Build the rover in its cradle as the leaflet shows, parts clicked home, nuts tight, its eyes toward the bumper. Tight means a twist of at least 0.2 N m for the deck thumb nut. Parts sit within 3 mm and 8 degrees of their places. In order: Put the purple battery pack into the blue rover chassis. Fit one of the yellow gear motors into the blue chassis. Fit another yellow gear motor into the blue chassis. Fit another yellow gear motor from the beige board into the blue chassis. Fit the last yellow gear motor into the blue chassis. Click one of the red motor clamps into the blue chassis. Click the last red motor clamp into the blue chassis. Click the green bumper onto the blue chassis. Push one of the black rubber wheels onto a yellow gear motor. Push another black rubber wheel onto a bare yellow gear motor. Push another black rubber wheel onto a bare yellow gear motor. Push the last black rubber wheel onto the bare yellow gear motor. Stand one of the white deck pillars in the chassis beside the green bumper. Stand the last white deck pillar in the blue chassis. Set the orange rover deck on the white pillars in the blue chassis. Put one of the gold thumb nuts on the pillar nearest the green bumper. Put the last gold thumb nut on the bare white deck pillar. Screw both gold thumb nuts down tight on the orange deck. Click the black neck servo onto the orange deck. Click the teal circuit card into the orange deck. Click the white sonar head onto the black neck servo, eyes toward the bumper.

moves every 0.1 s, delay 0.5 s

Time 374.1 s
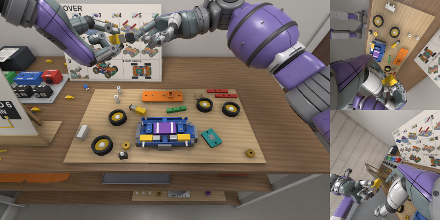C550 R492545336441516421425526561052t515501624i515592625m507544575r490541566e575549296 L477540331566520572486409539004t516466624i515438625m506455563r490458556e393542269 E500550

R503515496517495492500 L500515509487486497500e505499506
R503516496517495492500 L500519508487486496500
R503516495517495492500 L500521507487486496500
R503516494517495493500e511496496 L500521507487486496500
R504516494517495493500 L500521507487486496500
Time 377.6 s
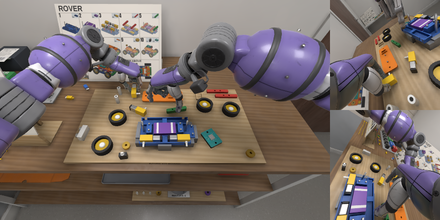C551 R503587326500600500410500544052t515501624i515592625m507544575r490541566e592548288 L471606363502600501400502491004t516466624i516438625m506455563r490458556e431555293 E500550

L509480490500483500500
L507484488500480500500e472500486
L502487487500480500500e472498485
L495490486500480499500
L490493486500480499500
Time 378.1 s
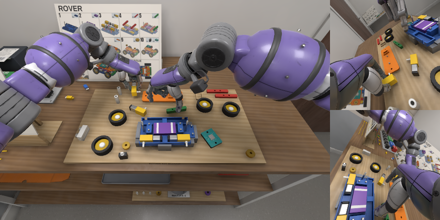C551 R503587326500600500410500544052t515501624i515592625m507544575r490541566e592548288 L472601362501600502401502484004t516466624i516438625m506455563r490458556e424555290 E500550

L486495486500480499500
L483497485500480500500
L481499484500481500500
L480499485500480500500
L481500486499480500500
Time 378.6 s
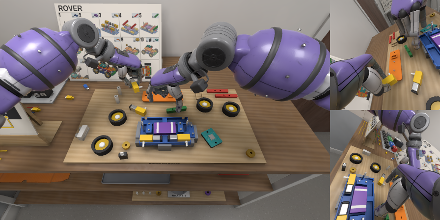C550 R503587326500600500410500544052t515501624i515592625m507544575r490541566e592548288 L473593355500600503413502451004t516466624i516438625m506455563r490458556e411555282 E500550

L480501487499480500500
L480505489500480500500
L480507491500480500500
L480510493500480500500
L480512494500480500500
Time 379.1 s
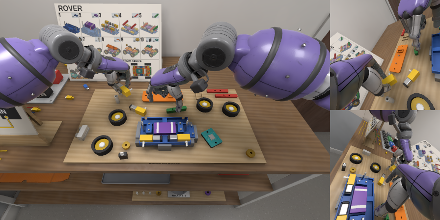C550 R503587326500600500410500544052t515501624i515592625m507544575r490541566e592548288 L465592348499600503433502426004t516466624i516438625m506455563r490458556e401555274 E500550

L480512494500480500500
L480513494500480500500e494501490
L480513494500480500500e495500492
L481513495500481501500
L485515496500486501500
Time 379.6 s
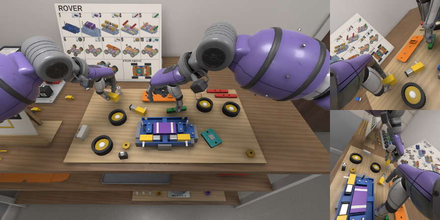C550 R503587326500600500410500544052t515501624i515592625m507544575r490541566e592548288 L453595343499600503468502405004t516466624i516438625m506455563r490458556e394555264 E500550

L490517497500490500500
L495511498500495500500
L499504499
hold
hold
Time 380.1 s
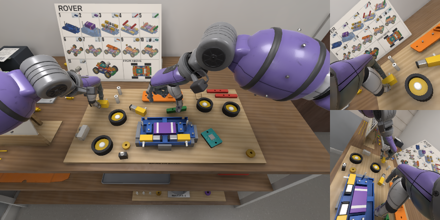C551 R503587326500600500410500544052t515501624i515592625m507544575r490541566e592548288 L443602340498600502502502400004t516466624i516438625m506455563r490458556e392557260 E500550

L500501500
L500502500
L501503500499500500500
L501504500
hold
hold
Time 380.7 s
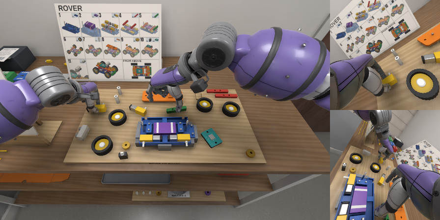C551 R503587326500600500410500544052t515501624i515592625m507544575r490541566e592548288 L441606339498600502509502400004t516466624i516438625m506455563r490458556e392558259 E500550

hold
R500495502495502502500 Lt501487496i502514495
R500488505489503505500 Lt500499500i500501500
R500484507485504507500 Lt500501500i500499500
R500483508484505507500 Lt500501500i500498500
